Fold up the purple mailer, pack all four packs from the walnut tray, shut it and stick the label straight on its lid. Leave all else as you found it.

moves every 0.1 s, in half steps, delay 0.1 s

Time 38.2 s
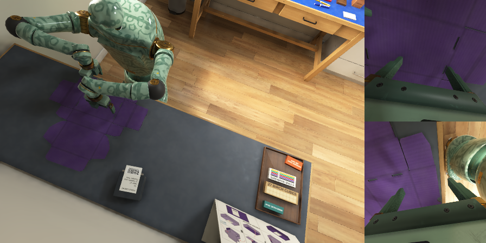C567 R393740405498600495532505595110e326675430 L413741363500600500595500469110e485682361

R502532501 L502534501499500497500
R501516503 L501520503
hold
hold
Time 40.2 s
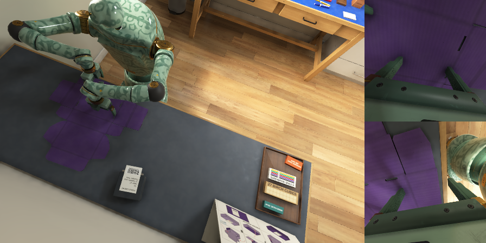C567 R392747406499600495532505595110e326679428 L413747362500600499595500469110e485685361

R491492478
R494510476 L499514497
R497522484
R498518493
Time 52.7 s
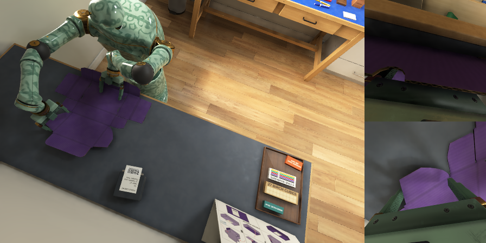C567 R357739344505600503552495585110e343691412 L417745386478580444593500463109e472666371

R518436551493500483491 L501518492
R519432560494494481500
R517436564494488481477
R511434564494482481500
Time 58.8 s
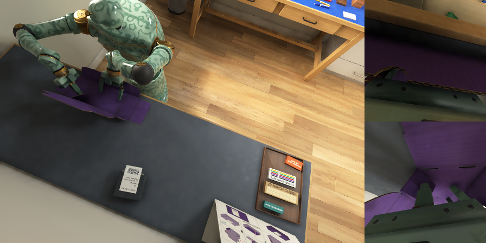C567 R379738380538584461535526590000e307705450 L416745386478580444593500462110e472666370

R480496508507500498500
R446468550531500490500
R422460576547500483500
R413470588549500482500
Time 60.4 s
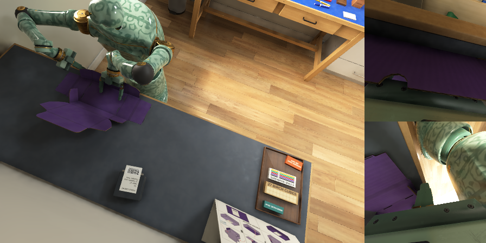C567 R373740423555583503534474590000e301702479 L417745386478580444593499463109e472666370

R551494417481500506500
R573500439
R576506472506500496500
R566512499513500494500
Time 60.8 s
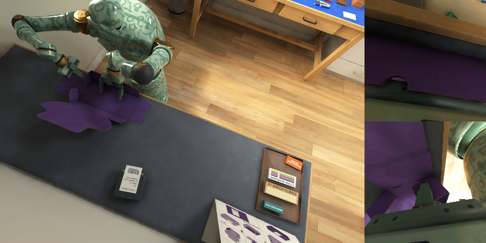C567 R382738406550586491535489593000e304701460 L417745386478580444593500463109e472666370

R554518515513500494500
R536516517510500495500
R486498503496502501500
R437478486483502507500
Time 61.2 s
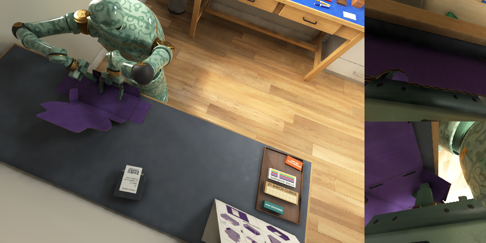C567 R393741408553585498535480592000e307702450 L417745386478580444593500463109e472666370

R403468486473500509500
R396474492474500512523 L502514494502498494484
R421488495485500512500 L506498494506502494500
R455502488498500512540 L515478493512510491466
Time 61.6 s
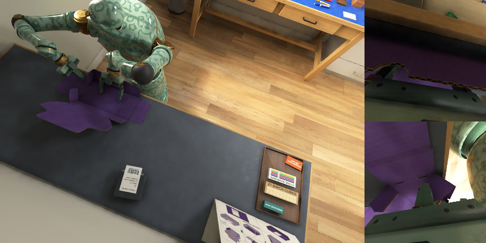C567 R377736406548586485536497593000e302701466 L416745386478580444593500463102e472666370

R478508486504500512523 L521458484519524483500
R481510489504500512529 L524450475525536477482
R479510488504500512500 L531458467527546478500
R479510486504500512521 L541466462525552484484
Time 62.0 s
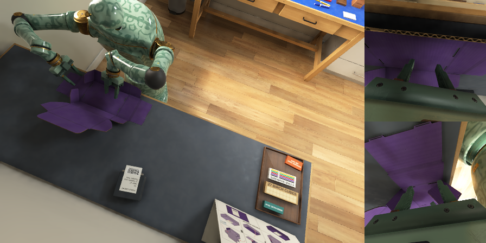C567 R370736404542590485536499593061e302701466 L420739384479587455588496452054e488668366

R481510487504500512500 L550474461521556489500
R483512489504500512508e502490488 L555478460518558492485
R489516494502500511500 L557482461515558495500
R496518499503500510508 L555486458513558498493
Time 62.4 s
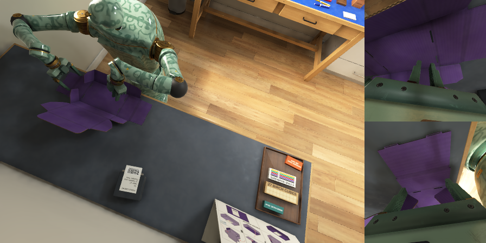C567 R366738401534593488536499593098e303699463 L428733376477595479563499423021e513680364

R500520500503500510500 L553492453508558503500
R500520500504500508504 L549496447502560511495
R501518503504500508500 L547500447499560515500
R501516503 L546500444498558516495
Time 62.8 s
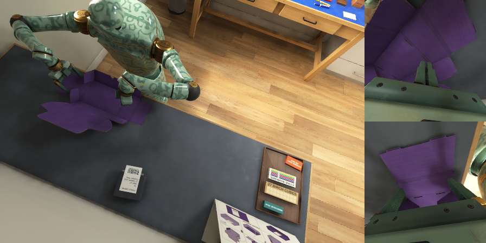C567 R364743401527596490536500593110e304699461 L441730365470595500521507402004e529691368

R500514500501500503500 L538506442498554516500
R500512500 L523512436498548516500
R500510500 L498526425496536516500
R499510502 L472538413495526515500
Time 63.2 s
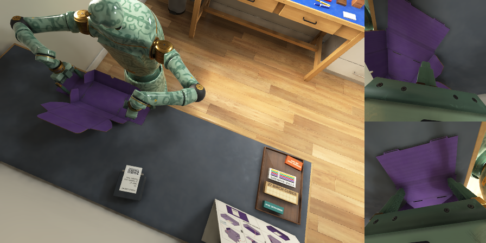C567 R365746401525597491536499593110e304700459 L448731354462592512486507401000e535700371

R499510502 L461544407493520514500
R500512500 L461542414493516512500
L474526444495510509500
L487512478
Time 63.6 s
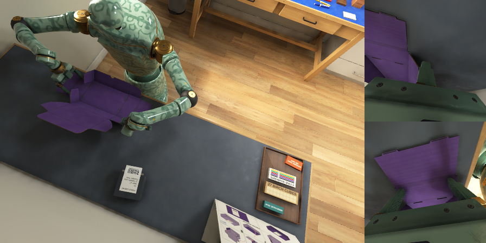C567 R365747401525597492536499593110e304700459 L443739334454587518465501406000e525707365

hold
hold
hold
hold
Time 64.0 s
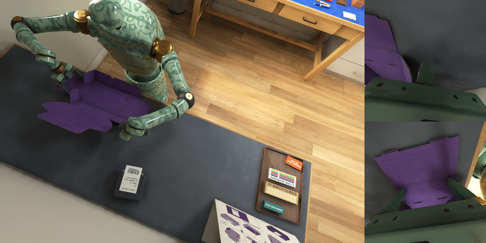C567 R365747401525597492536499593110e304701459 L441741331453586518463500407000e523708365

L498498499
L498496499
hold
hold
hold
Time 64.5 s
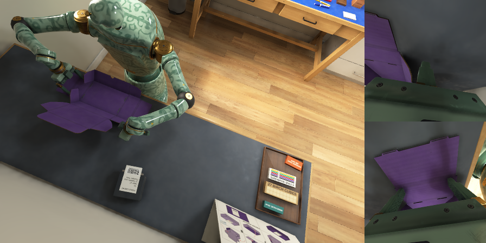C567 R365747401525597492536499593110e304701459 L441741331453587518464500407000e523708365

L476500525
L459498553
L476494578500502500500
L502486588
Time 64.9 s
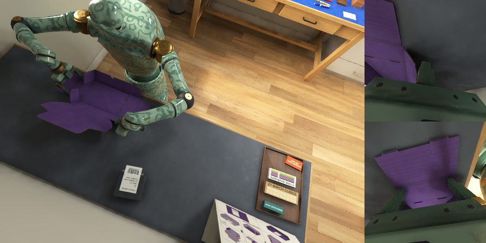C567 R365747401525597492536499593110e304701459 L437741336453587518464499407000e522708364

L498478593495500502500
L472478590488502504500
R502512501498500499500 L440486578480502508500
R503512499 L422500568478504509500
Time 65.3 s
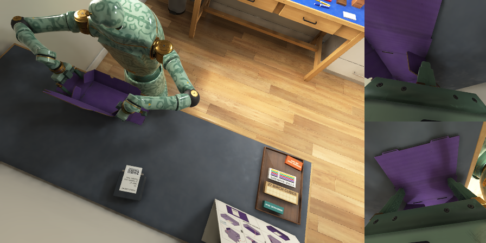C567 R364747401524597492536499593110e304700459 L436736353451586513465494407000e529706367

L422514540473502509500
L436520513473502511500
L449526494475502510500
L467524486481500506500
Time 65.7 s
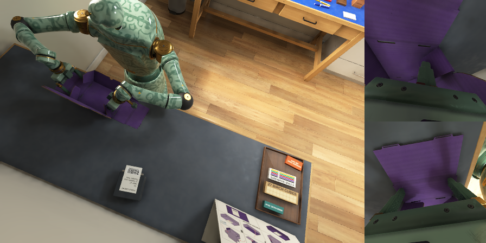C567 R364747401525597492536499593110e304701459 L419738363444583496465472411000e521709364

L518494492505500498500
L571462502532500488500
L609452503547500483500
L623464508549500482500
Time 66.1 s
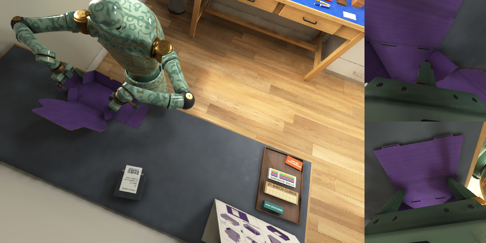C567 R364747401525597492536499593110e304700459 L426735362447585503464481409000e523708365

L621488537540500485500
L613510571527500489500
L606524596525502490500
L599528604527502489500
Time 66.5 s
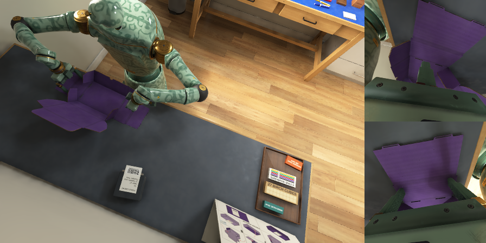C567 R364747401525597492536499593110e304700459 L450734371455586524464507407000e540704374

L582530615533502486500
L559530619537500486500
L506520594532500488500
L456508550517502493500
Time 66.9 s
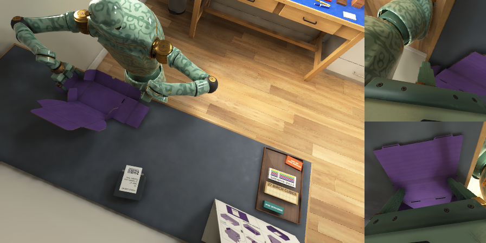C567 R364747401524597492535499594110e304700459 L465740394462582543466531411000e554704388

L437498486495502502500e448502443
L441492434475502510500
L434486423465500515500
L420482439466500513500
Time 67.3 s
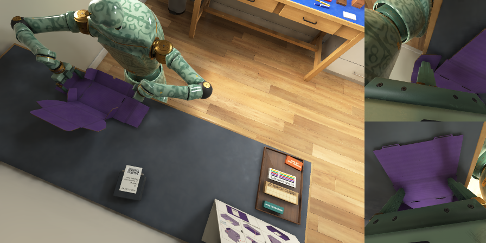C567 R364747401525597492535499594110e304701459 L453740389461584537464523410000e546705380

L410482472
L410490501
L427502527504498499500
L448512543511498498500
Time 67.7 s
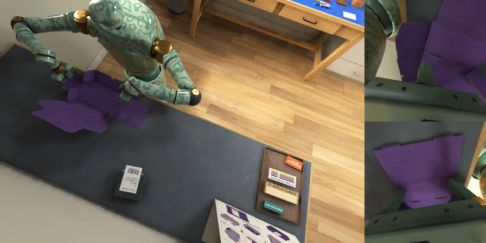C567 R364747401525597492535499594110e304701459 L437737385458586528463511408000e531705369

L470520547514500497500
L486520538510500497500
L513496494497500503500
L537472450483500507500
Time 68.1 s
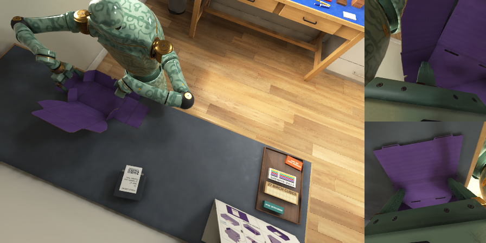C567 R364747401525597492535499594110e304701459 L430741394460585534464519409000e522707364

L564464428475500510500
R500508500500506500494 L577470428474496508513
R496490501506526502500 L566486435489478494500
R489470502512548502500 L544500444505458481519
